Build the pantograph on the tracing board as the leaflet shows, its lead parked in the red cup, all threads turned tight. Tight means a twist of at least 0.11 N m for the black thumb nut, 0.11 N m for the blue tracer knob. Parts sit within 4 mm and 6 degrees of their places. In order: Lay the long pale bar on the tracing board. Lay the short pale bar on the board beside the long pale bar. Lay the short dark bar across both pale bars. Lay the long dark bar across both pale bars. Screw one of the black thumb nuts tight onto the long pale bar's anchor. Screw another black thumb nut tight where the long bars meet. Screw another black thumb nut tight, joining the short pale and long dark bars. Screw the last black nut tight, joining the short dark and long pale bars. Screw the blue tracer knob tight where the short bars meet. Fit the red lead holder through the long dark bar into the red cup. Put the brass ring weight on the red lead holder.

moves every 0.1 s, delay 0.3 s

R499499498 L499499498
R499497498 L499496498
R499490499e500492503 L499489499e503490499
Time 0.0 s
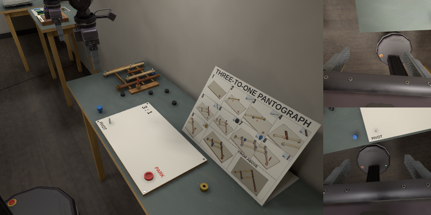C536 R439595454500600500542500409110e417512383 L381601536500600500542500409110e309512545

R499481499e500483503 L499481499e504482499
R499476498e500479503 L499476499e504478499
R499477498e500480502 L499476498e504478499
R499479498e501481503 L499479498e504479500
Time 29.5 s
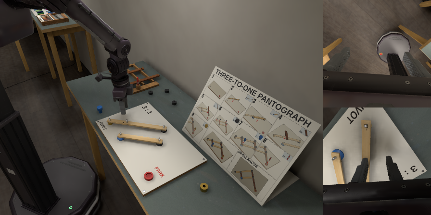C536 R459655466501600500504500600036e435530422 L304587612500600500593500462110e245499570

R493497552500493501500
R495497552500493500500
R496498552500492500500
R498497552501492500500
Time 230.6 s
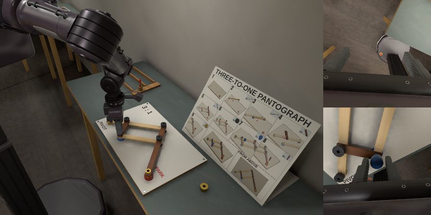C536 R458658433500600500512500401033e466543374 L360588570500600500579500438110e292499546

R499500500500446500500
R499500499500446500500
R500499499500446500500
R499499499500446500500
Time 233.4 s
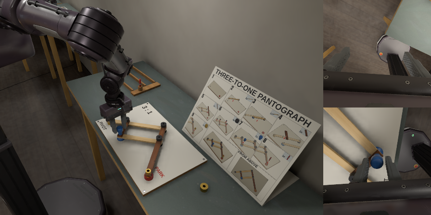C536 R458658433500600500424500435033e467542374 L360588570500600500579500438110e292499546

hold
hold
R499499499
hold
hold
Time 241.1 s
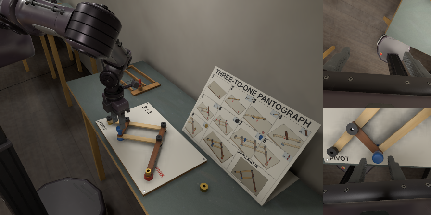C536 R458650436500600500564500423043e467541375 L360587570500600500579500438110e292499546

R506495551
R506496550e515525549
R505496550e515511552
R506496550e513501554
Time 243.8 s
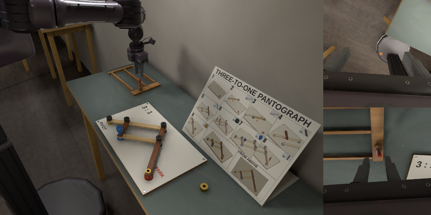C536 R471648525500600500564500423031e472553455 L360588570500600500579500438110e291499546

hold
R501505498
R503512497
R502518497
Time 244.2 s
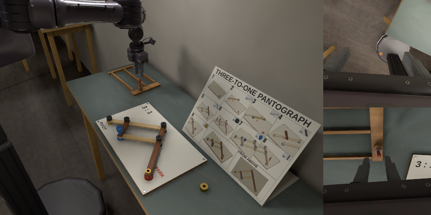C536 R472648524500600500564500423031e472553455 L360588570500600500579500438110e291499546

R501520498
R500517499
R500511499
R499507498
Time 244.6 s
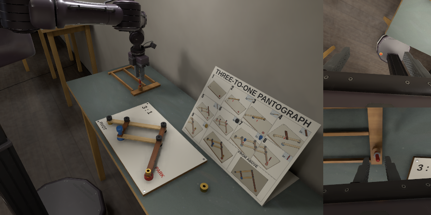C536 R473656524500600500564500423031e471557456 L360588570500600500579500438110e291499546

R499503498
hold
R500500499
R500500499500500500470
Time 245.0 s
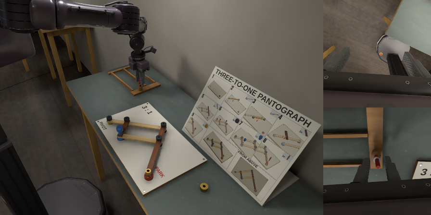C536 R472659524500600500564500423031e470558456 L360588570500600500579500438110e291499546

hold
hold
hold
hold
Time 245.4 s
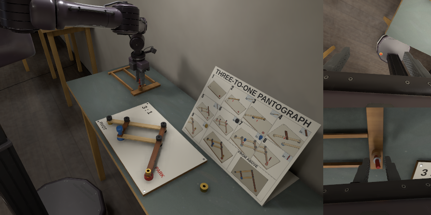C536 R472659524500600500564500423025e470559457 L360588570500600500579500438110e291499546

R500499498
hold
hold
R500489498
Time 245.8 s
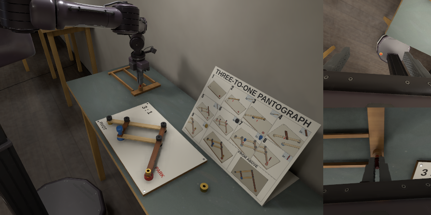C536 R472659524500600500564500423008e470559457 L360588570500600500579500438110e291499546

R500478497
R500471489
R502471477e514483478
R504477463
R505485452
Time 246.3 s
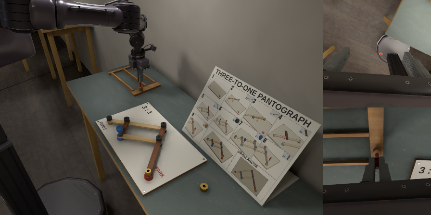C536 R473653523500600500564500423008e473555453 L360588570500600500579500438110e291499546

R506491447
R506494446
R506497446500500500500
R506498447
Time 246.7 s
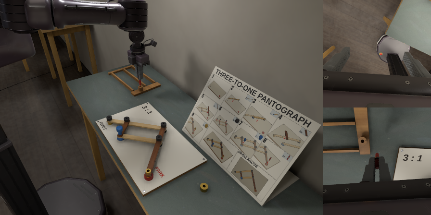C536 R474644507500600500564500423008e480550434 L360588570500600500579500438110e291499546

R505499447
R505499447
R505498447
R506498446
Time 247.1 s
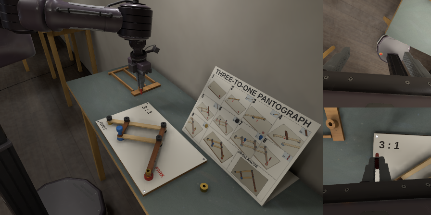C536 R477643483500600500564500423008e481548411 L360588570500600500579500438110e291499546

R506499447
R505499447
R505498447
R506498448
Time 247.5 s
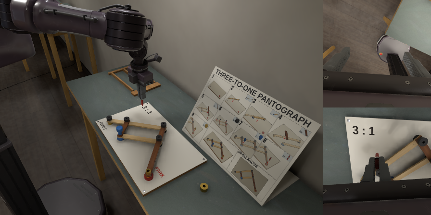C536 R480642457500600500564500423008e475545389 L360588570500600500579500438110e291499546

R506498447
R505498447e469492464
R505498447e468495468
R505498448
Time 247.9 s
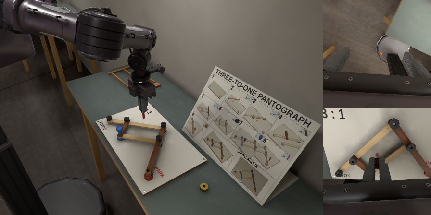C536 R483642437500600500564500423008e463541370 L360588570500600500579500438110e292499546

R505499448
R505501447
R505502448
R505503449
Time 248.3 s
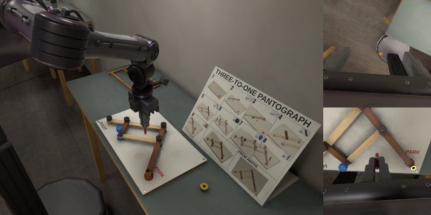C536 R486641414500600500564500423008e448537357 L360587570500600500579500438110e292499546

R504506457
R503508468e490499495
R502510481
R500510492
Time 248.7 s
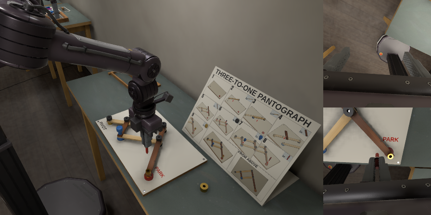C536 R488644389500600500564500423008e438533352 L360587570500600500579500438110e292499546

R499508498
R498504500
hold
hold
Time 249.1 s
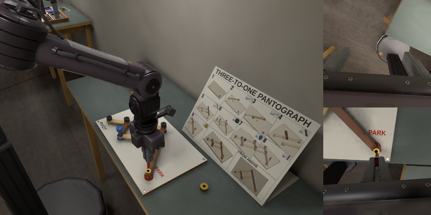C536 R489648384500600500564500423008e438534352 L361588570500600500579500438110e292499546

hold
hold
R499500500
hold
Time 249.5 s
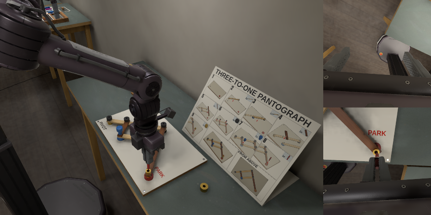C536 R489648384500600500564500423008e439534352 L360588570500600500579500438110e292499546

hold
R498499501
R497500502
R498502501
R498504500
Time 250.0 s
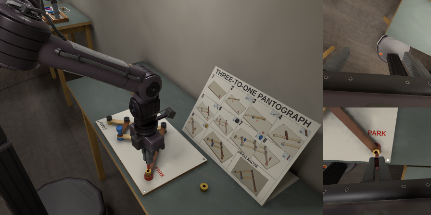C536 R489649384500600500564500423008e439534352 L361588570500600500579500438110e292499546

R498505500
R499505500
R500504499
R499504499
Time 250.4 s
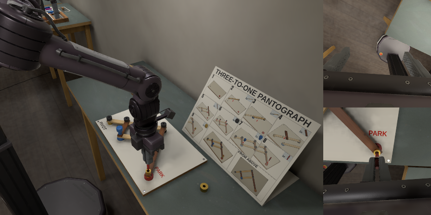C536 R488651385500600500564500423008e440535352 L360588570500600500579500438110e292499546

R498504500
R498504500
R499504501
R499504501
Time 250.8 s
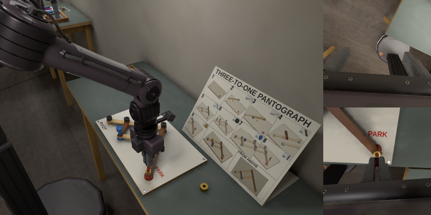C536 R489653385500600500564500423008e441535353 L361588570500600500579500438110e292499546

R499504501
R499504501
R499504501
R499503500
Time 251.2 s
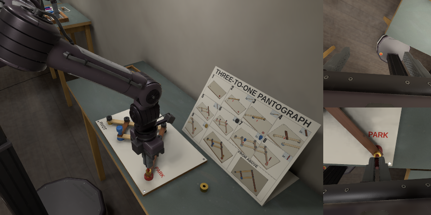C536 R489655385500600500564500423008e442536354 L361587570500600500579500438110e292499546

R499503500
R498503500
R498503500
R499502499
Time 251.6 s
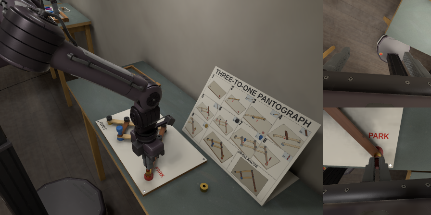C536 R489657385500600500564500423008e444536354 L361588570500600500579500438110e292499546

hold
hold
hold
R498500500500500500523
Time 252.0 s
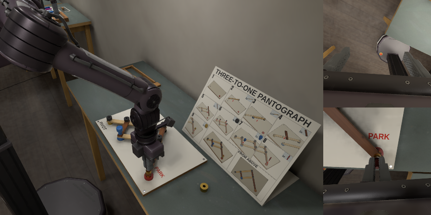C536 R489658385500600500564500423008e444536355 L360588570500600500579500438110e292499546

hold
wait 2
R499499500
hold
hold
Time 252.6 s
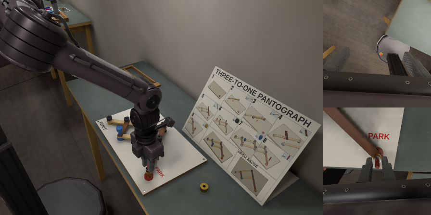C536 R489658385500600500564500423031e444536355 L361588570500600500579500438110e292499546

hold
hold
hold
R498499501
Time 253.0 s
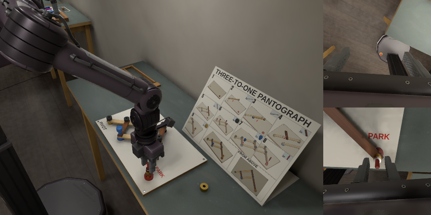C536 R489658385500600500564500423031e444536355 L361588570500600500579500438110e292499546

hold
hold
hold
R499490500
R500480500
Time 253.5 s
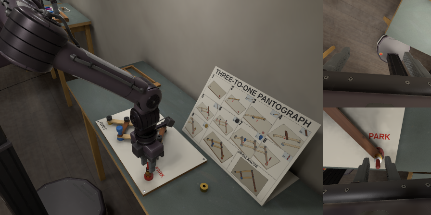C536 R489658386500600500564500423031e444536355 L361587570500600500579500438110e292499546

R503473498e488497494
R510471497500500500512e492498496
R524480494e506501503
R538494491e521505511
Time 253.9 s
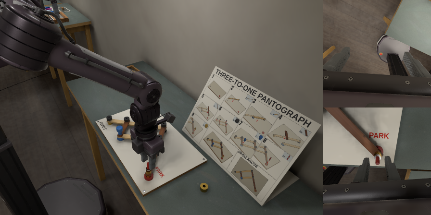C536 R490649385500600500564500423031e441535353 L360588570500600500579500438110e292499546

R544504490
R545508490
R544509490
R542509489
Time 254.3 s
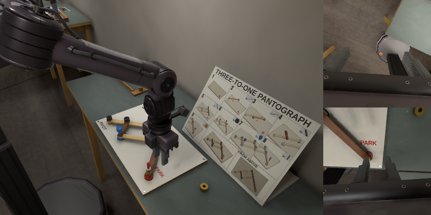C536 R507648381500600500564500423043e447537357 L361588570500600500579500438110e292500546

R542510489
R540512489
R532514492
R522515494
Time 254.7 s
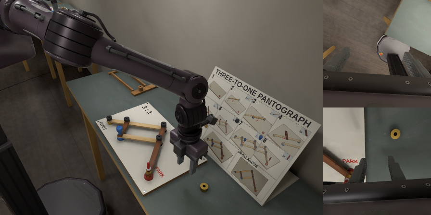C536 R524652377499600500564501423043e461541368 L361587570500600500579500438110e292500546

R511514496
R503510498
R499506499
R499503499
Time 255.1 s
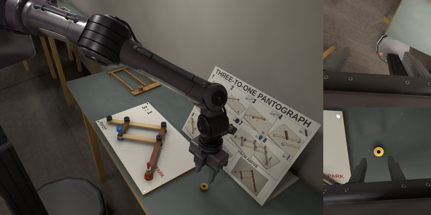C536 R535659375499600500564501423043e470547380 L361588570500600500579500438110e292500546

R499501499
hold
hold
hold
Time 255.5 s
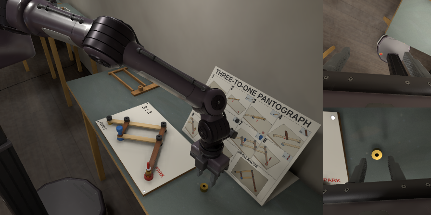C536 R535661375500600500564500423043e471548381 L360587570500600500579500438110e291500546

R498504500
R497511500
R497517501e507507513
R498519500e506511514
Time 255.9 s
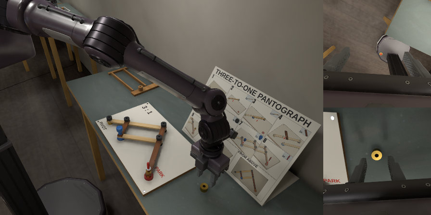C536 R535662375500600500564500423043e471549382 L361588570500600500579500438110e292500546

R500515501e503512511
R498512499e502510508
R498506500
R498502499
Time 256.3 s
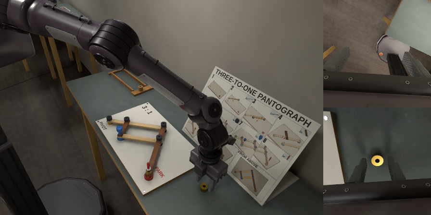C536 R535670375500600500564500423043e473553386 L361588570500600500579500438110e292499546

hold
hold
R499499501500500500460
R499499501500500500460
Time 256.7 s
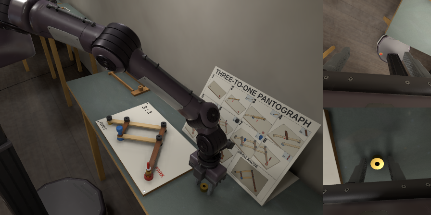C536 R534672375500600500564500423043e473554387 L360587570500600500579500438110e292499546

R498499500500500500460
hold
R498498500500500500460
hold
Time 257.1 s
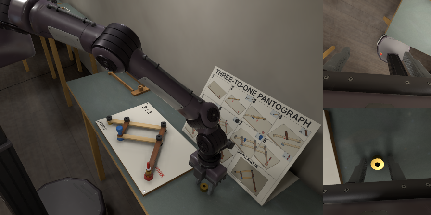C536 R535672375500600500564500423040e474554388 L361588570500600500579500438110e292499546

R499499500
hold
hold
hold
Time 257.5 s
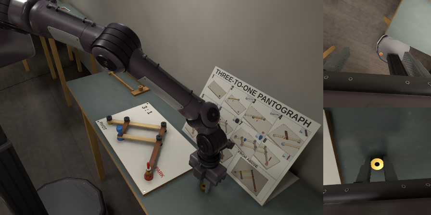C536 R535672375500600500564500423024e474554388 L361587570500600500579500438110e292499546

hold
R498489500
R498478500
R495469499
R490463501
R479462504
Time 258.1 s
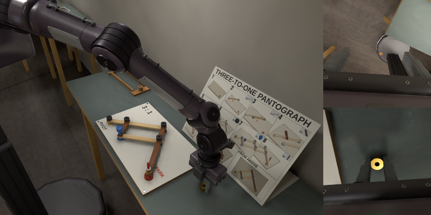C536 R535669375500600500564500423023e473551385 L361588570500600500579500438110e292499546

R468465507
R459474508
R454483509
R452487511
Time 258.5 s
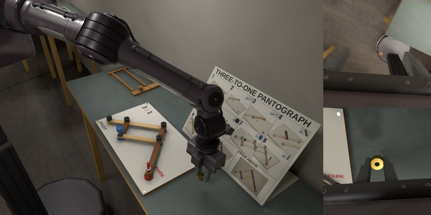C536 R527653377500600500564500423023e463542370 L361588570500600500579500438110e292499546

R452487511e467495476
R452488511
R454491511
R461498508
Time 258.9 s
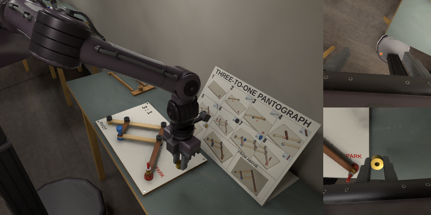C536 R506646381500600499564499423023e448537357 L360588570500600500579500438110e292499546

R471505506
R483510504
R493511501
R498508500
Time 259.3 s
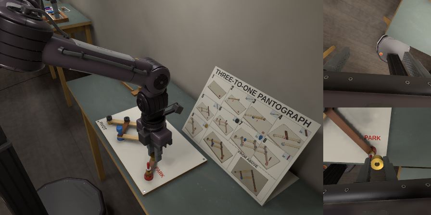C536 R490645385500600500564500423023e438535352 L360587570500600500579500438110e292500546

R499505500
hold
hold
hold
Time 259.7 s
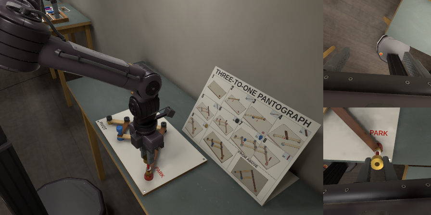C536 R489649385500600500564500423023e439535352 L361588570500600500579500438110e292500546

hold
hold
R500499500500500499500
hold
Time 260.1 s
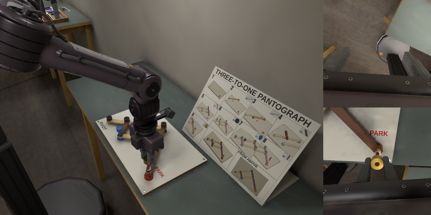C536 R488649385500600500564500423023e439535352 L360588570500600500579500438110e292500546

R499501499
R499503499
R499504500
R499505500
R499505500
